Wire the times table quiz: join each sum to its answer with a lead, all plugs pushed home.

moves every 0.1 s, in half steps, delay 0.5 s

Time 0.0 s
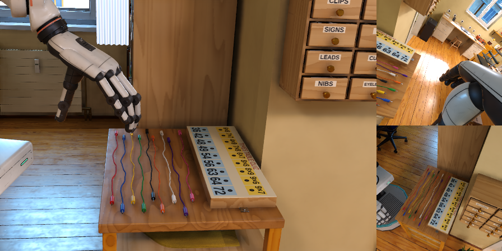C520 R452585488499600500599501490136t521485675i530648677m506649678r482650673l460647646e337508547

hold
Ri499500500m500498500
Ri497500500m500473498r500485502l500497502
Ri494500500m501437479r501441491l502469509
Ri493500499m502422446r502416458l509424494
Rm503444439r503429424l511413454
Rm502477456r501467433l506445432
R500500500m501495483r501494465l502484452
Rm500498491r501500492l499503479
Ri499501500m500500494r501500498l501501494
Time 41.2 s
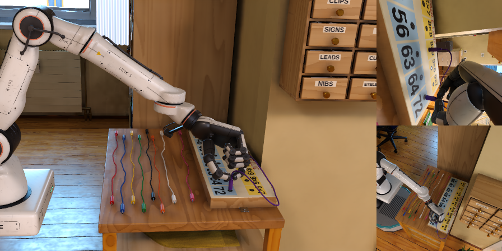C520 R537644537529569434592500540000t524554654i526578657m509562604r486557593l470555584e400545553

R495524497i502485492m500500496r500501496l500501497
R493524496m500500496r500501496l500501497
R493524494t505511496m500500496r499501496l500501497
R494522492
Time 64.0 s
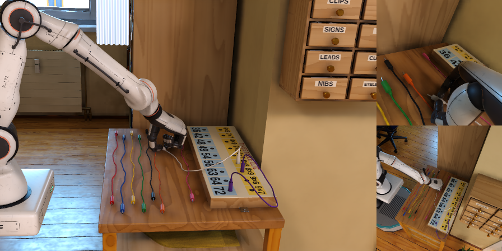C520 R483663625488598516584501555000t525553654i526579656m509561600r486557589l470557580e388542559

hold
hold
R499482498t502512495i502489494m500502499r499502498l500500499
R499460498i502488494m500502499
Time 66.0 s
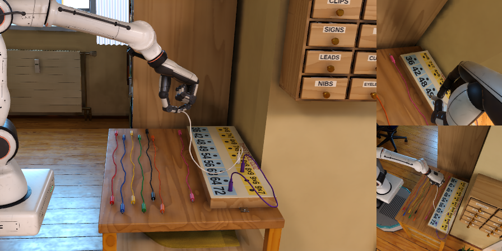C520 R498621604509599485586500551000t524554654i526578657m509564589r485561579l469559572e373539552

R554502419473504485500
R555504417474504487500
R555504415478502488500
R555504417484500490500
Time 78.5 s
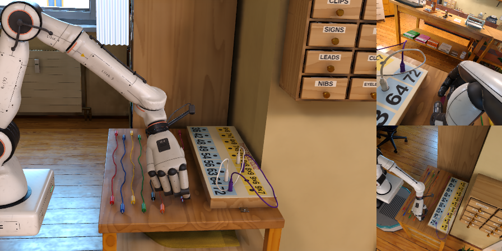C520 R505658541532595504513500401003t524549655i525585657m509562605r486557594l470555585e391542555

R496506507503562505500
R497508505503564505500
R498508506503562505500
R498510506503562503500
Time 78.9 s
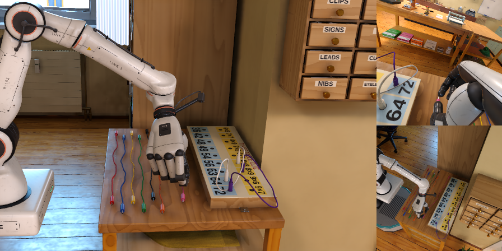C520 R504650542530595496486500401003t524549655i525585657m509562605r486557594l470555585e395543557

R499510504503562503500
R499510502503562503500
R498512501506558502500
R498514501506554502500
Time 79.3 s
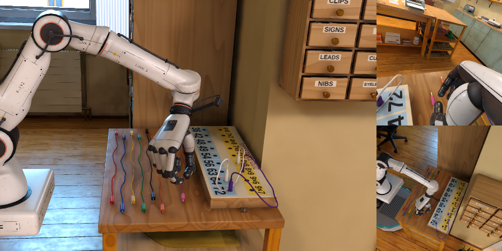C520 R502650543522596484442500419003t524549655i525585657m509562605r486557594l470555585e411551560

R497514503504544501500
R497512503502532501500
R496506499502516501500
hold
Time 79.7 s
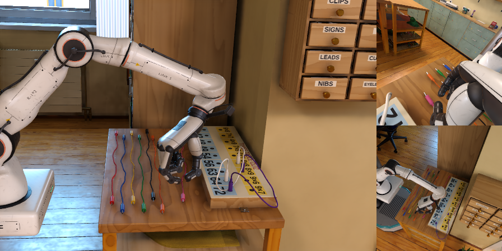C520 R502652544511597478411500454003t524549655i525585657m509562605r486557594l470555585e425561560

hold
R498498499501500498500
hold
R498498499
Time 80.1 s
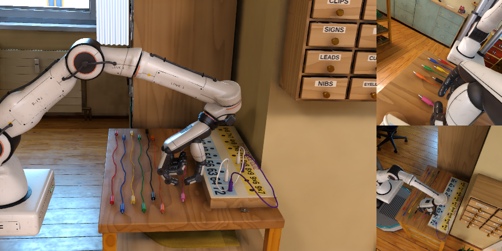C520 R501655545503597477401500486003t524549655i525585657m509562605r486557594l470555585e432568557

hold
R500502492500502500500
R502504484500506500500
R503510480500508500500
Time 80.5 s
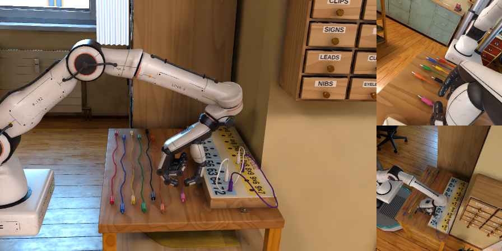C520 R501655545503598478401500488003t524549655i525585657m509562605r486557594l470555585e433568557

R503516482500508500500
R502520486
R500520492500502500500
R499518496
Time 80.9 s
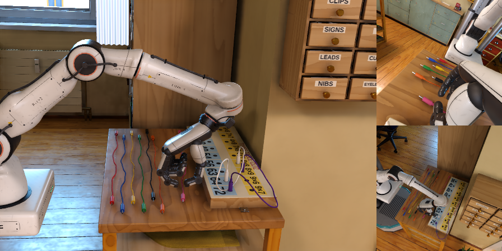C520 R501656544502598478401500489003t524549655i525585657m509562605r486557594l470555585e433568557

R501514498
R498508499
R498504499t500502500i500497500
R498502499t500504500i501495500
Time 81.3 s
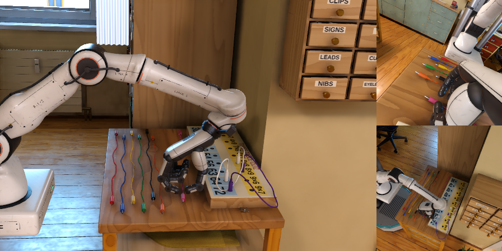C520 R502660541501598478400500494003t524549655i525585657m509562605r486557594l470555585e435570555

hold
R498500499t500503500i501495500
Rt500500499i500499499
Rt500503498i500495497m500500497r500500497l501501497
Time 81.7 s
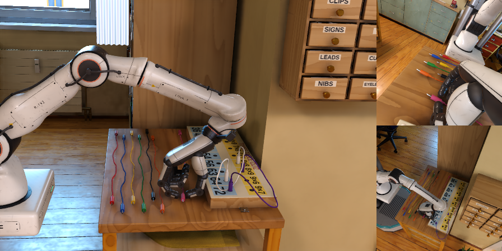C520 R502663540501597478400500494002t524549654i525584657m509562605r486557594l470555585e436571554

Rt501507496i501492495m500499495r500500496l501501496
R498498499t501509496r500500496
Rt501509496i501492496m500500495r500500496l501501496
Rt501508497i501493497m500500495r500500496
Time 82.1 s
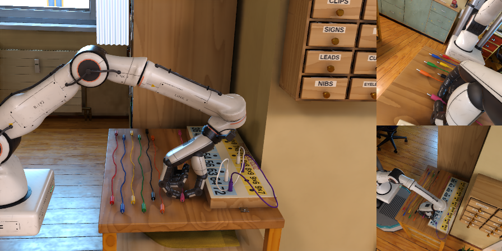C520 R502663541501598478400500494000t525552655i526580657m509562605r486557594l470555585e436571554

R498500499t501504499i501496499r500501496l501501497
Rt501503499i501497499m500500496r500501496l500501497
R499502498m500500496r500501496l500501497
Rt501504499i501496498m500500496r500501496l500501497
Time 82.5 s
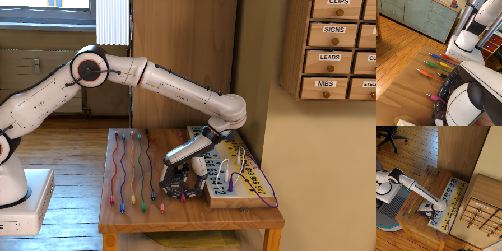C520 R502663541501598478400500494000t524553653i526579655m509561601r486557590l470556581e436571554

Rt501505498i501495497m500501496r500501496l500501497
Rt501506498i501494497r499501497l500501497
R498500499t501507498i501493497m500502498r499502498
Rt501508497i501492497m500502498
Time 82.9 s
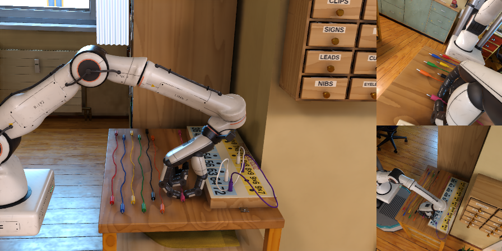C520 R502663541501597478400500494000t525553654i526579656m509561595r486558585l470558577e436571554

Rt501509496i501492496r500502499
R499498498t501510496i501490495
R499482498t502512495i502489494
R490464497t502511496i502490495
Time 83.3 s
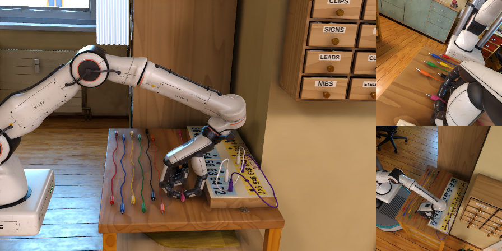C520 R502663541501597478400500494000t525553653i527579656m509563590r486559580l469559573e436571554

R461456492t501506497i501493497r499501499
R428466483t501505498i500494498
R409476478
R398484478t502507497i502493496
R394488477t502509496i502491495
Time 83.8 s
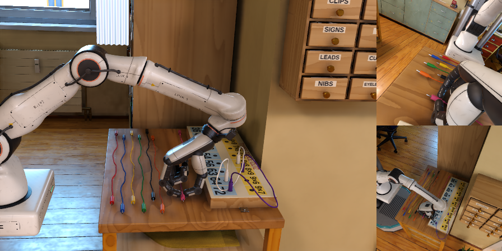C520 R501659540501598478400500494000t524554654i527579656m509564589r486561580l469559572e434570554

R391488476t502510495i502490494
R391488476t502512495i502489494
R396486479t502513494i502488493
R410478481501496504500
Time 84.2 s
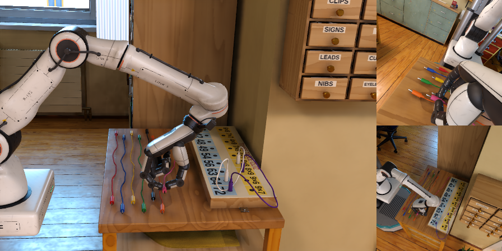C520 R486654537502598478400501494000t524553654i526579657m509564589r485561579l469559572e423559553

R435466487503490503500t502513494i502487493
R485448500507474504500
R536436511511458507500
R556434515512446509500
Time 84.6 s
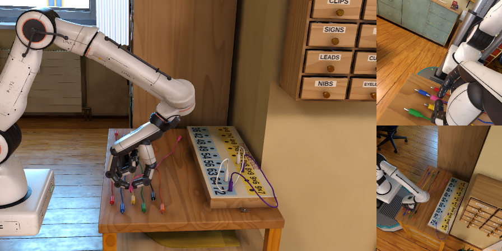C520 R463652531503598478400501494000t525554654i527578656m509564589r485561579l469559572e404546551

R554442514512442509500
R548450513513438507500
R545456510512436509500
R543462509512436511500
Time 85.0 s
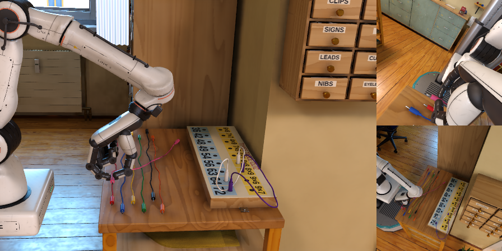C520 R456641531505599485403501474000t524554654i526578656m509564589r485561579l469559572e387541551

R543466509510434511500
R541474511507436512500
R538478512507436512500
R540482512505436514500
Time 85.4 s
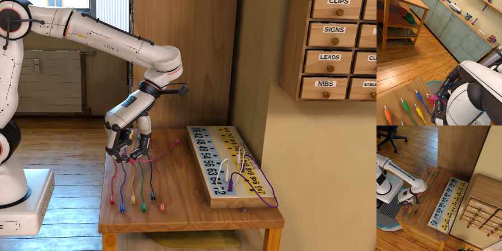C520 R465631534503600496421500438000t524554654i526578656m509564589r485561579l469559572e387541552

R540482512503434513500
R538488514500434515500
R537490516500434515500
R539494516498436514500
